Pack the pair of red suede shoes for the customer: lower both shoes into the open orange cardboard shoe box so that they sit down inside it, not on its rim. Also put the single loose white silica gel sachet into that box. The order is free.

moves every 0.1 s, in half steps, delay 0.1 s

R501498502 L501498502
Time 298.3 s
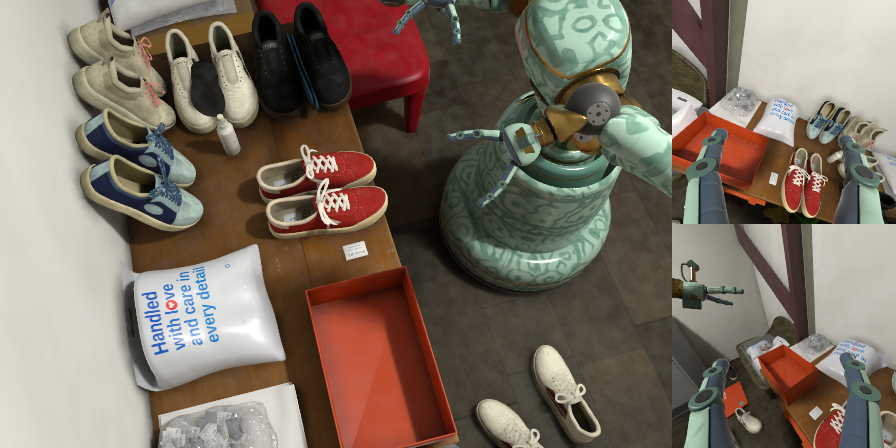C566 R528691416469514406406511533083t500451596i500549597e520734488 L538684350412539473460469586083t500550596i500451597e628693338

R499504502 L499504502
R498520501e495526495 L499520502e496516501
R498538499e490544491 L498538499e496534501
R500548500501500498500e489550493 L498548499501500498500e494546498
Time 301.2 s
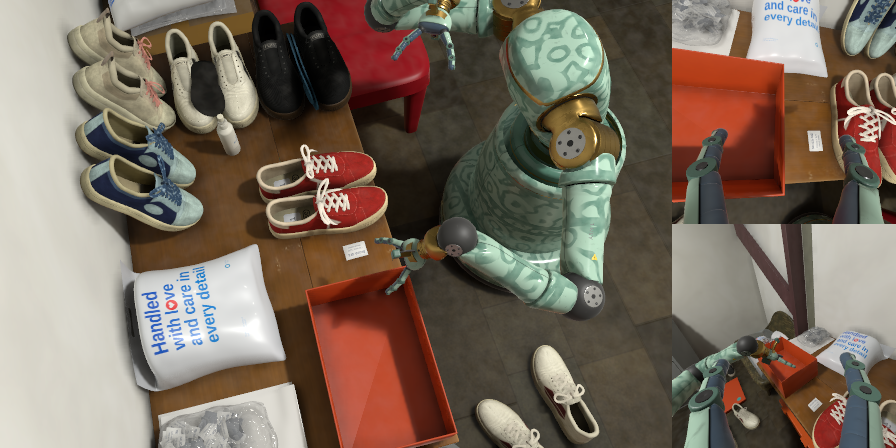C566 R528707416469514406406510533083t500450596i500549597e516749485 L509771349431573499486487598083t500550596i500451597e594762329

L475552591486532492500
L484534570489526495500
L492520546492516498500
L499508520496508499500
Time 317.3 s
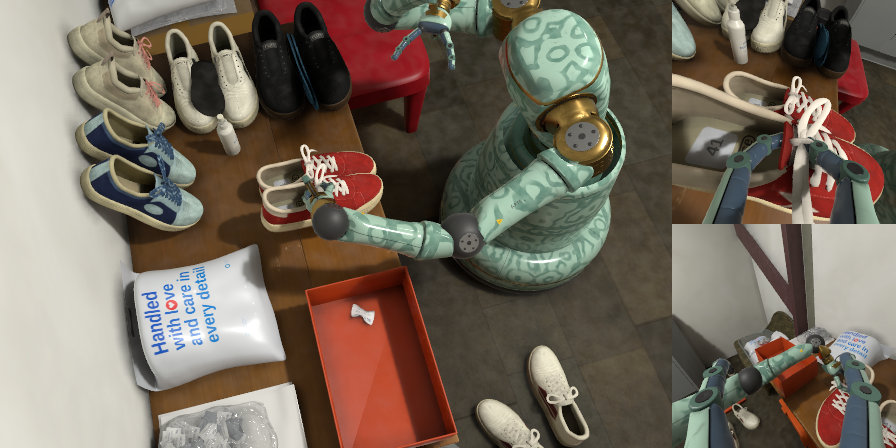C566 R528707416469514406406510533083t500450596i500549597e516749485 L476776392476564573590486542007t500517595i500498595e548762359

L503470497500498500500
L502446492500494500500t500469478i500534461
L504444478500486500500
L506458462502478501500
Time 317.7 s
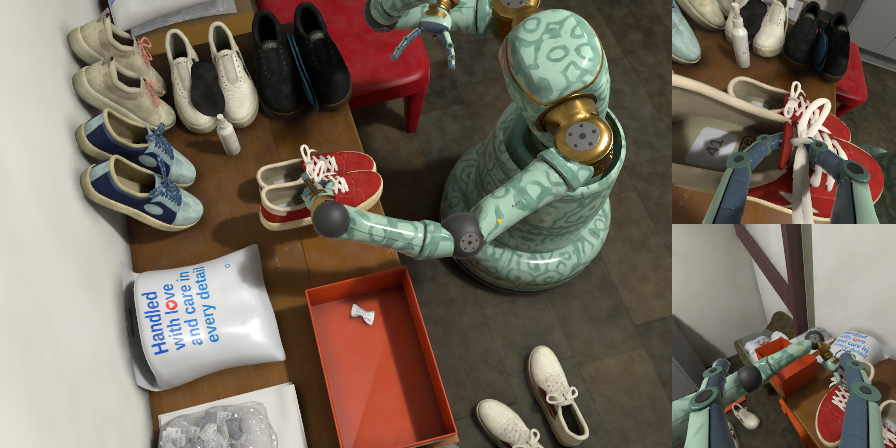C566 R528707416469514406406510533083t500450596i500549597e516749485 L476772391475564572589486543007t500517595i500498595e548759358

L505472450503470503500e522508473
L505484441501464502500
L506490436501464502500
L509490432501464502500
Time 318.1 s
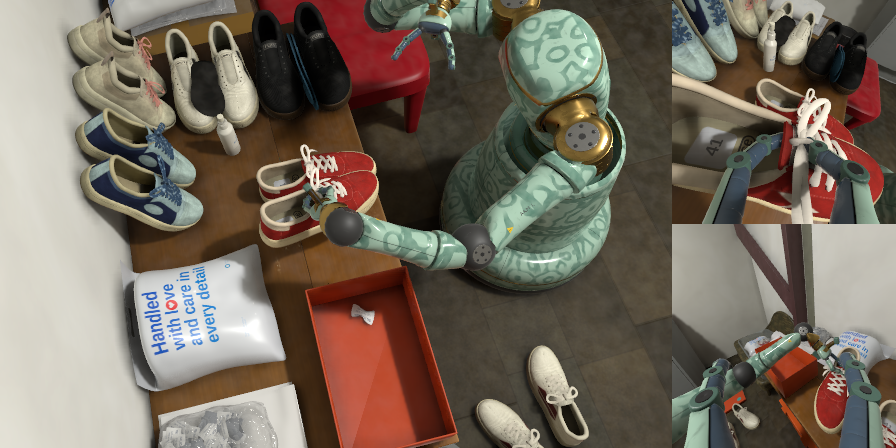C566 R528707416469514406406510533083t500450596i500549597e515749485 L476765381459563566577486562007t500516595i500498595e553760351

L512490431501464502500
L512490431501464502500
L514490429503464503500
L517488426503464503500
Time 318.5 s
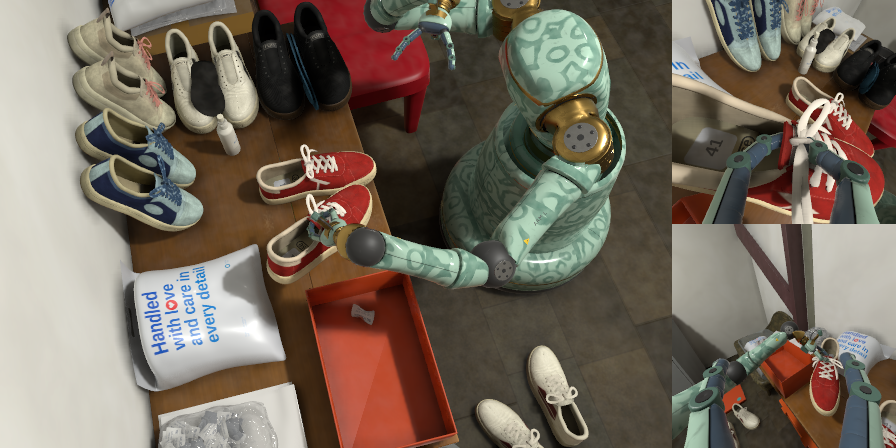C566 R528707416469514406406510533083t500450596i500549597e515749485 L477763365441561552558487580007t500516595i500498595e561761343

L520490424501464502500
L520488423501464502500
L523488419501464502500i500534462
L525490420501464502500
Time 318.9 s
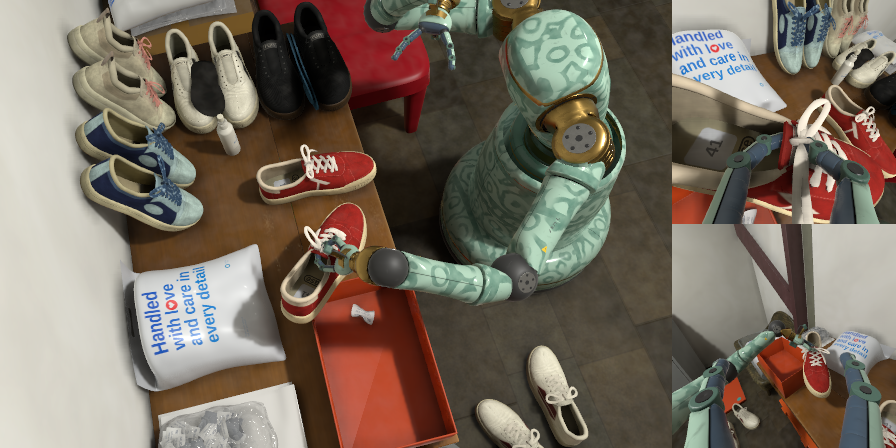C566 R528707416469514406406510533083t500450596i500549597e515749485 L481761348427559535534486593007t500516595i500498595e570761337

L527490420501464502500
L529490421501464502500
L534490418501464502500
L538488417501464502500
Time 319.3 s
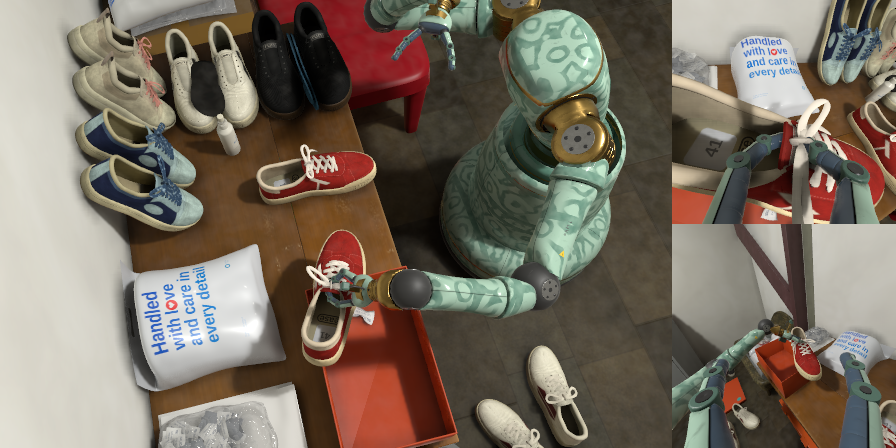C566 R528707416469514406406510533083t500450596i500549597e515749485 L486760329419557515508485599007t500516595i500498595e578760332

L540488415503464503500
L540490417503464503500
L540490426501466502500
L534492439502472501500
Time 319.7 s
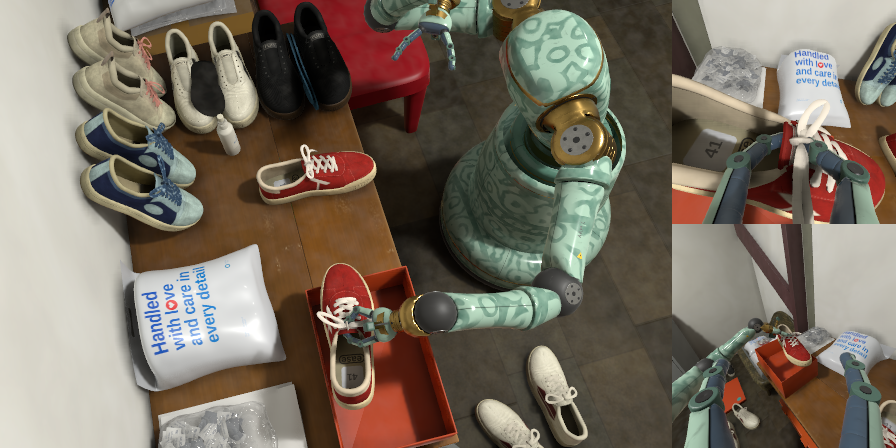C566 R528707416469514406406510533083t500450596i500549597e515749485 L494758310417555493481483597007t500516595i500498595e587757329

L522494464500484500500
Li500534463
hold
hold
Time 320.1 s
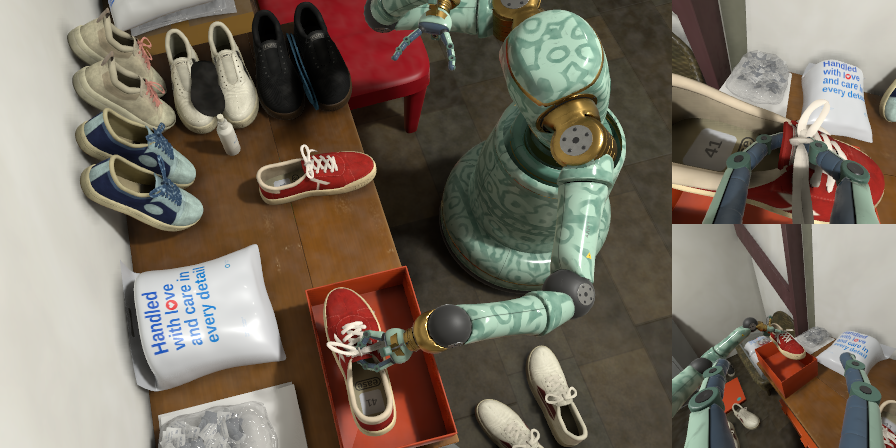C566 R528707416469514406406510533083t500450596i500549597e515749485 L499757301419555482468483593007t500516595i500498595e590756328

hold
hold
L501494504
hold
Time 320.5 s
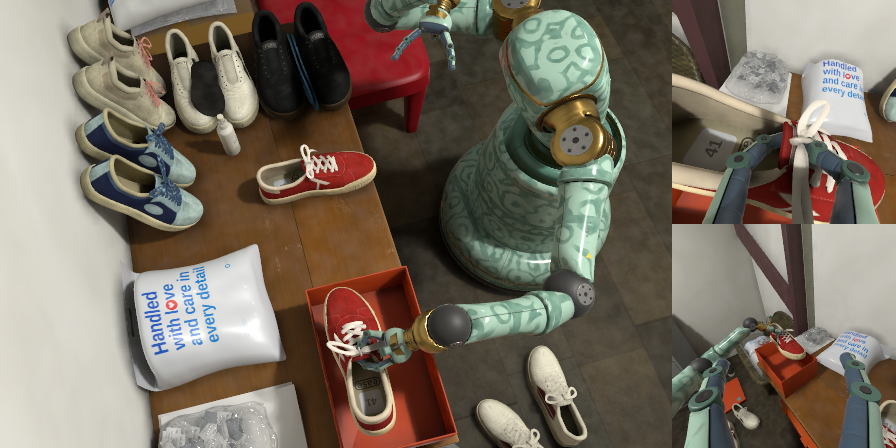C566 R528707416469514406406510533083t500450596i500549597e515749485 L499758301419555482468483593007t500516595i500498595e590756328

hold
hold
L503510503500500506500
L503526503499498510500e512522503
L504542499500498508500
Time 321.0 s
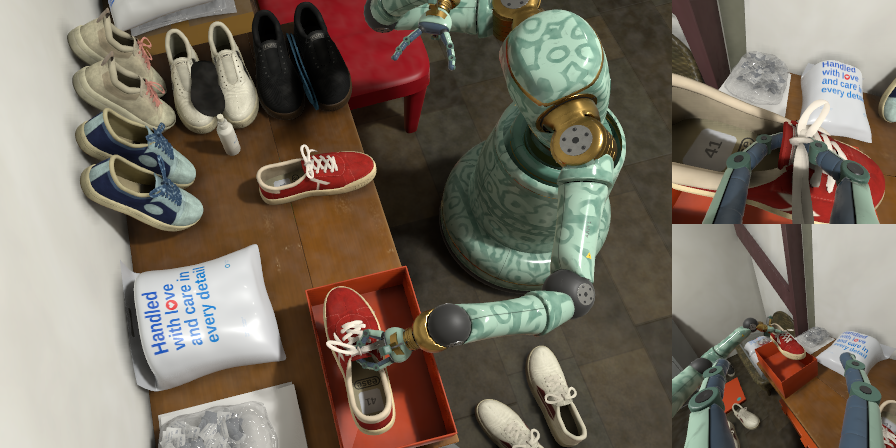C566 R528707416469514406406510533083t500450596i500549597e515749485 L499758301418554482469483593007t500516595i500498595e591757328

L503554497503500505500
L502558492503500503500i500534464
L501560490503500503500
L501562488506500502500
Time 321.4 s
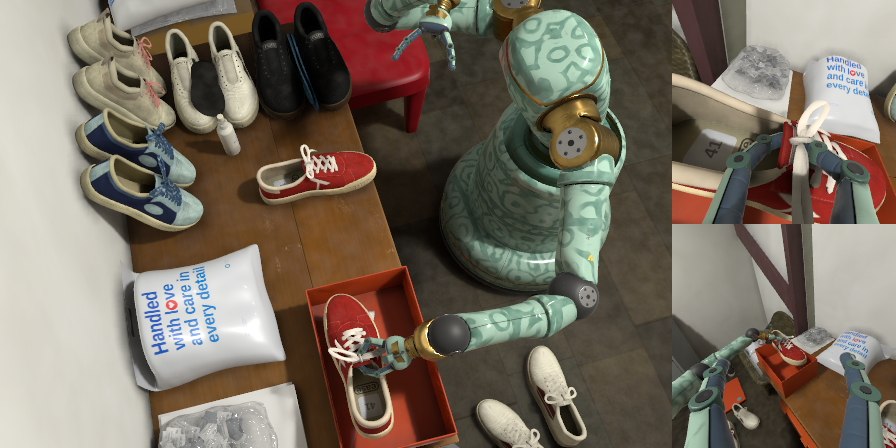C566 R528707416469514406406510533083t500450596i500549597e516749485 L499770300415550482469480593007t500516595i500498595e594761328

L502560486508500502500
L501552490506500502500
L500542492506500502500
L499532496
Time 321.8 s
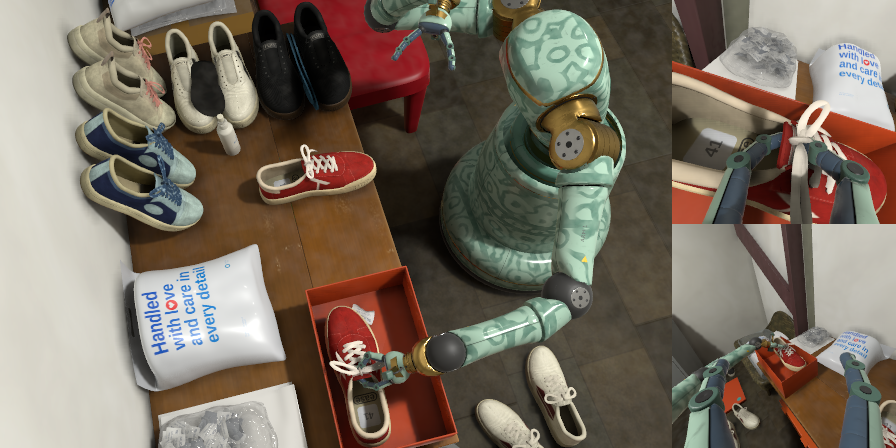C566 R528707416469514406406510533083t500450596i500549597e516749485 L498784297415550485469476592007t500516595i500498596e593766330

L499522498504500501500
L496516499
L496512499502500501500
L498510499502500501500
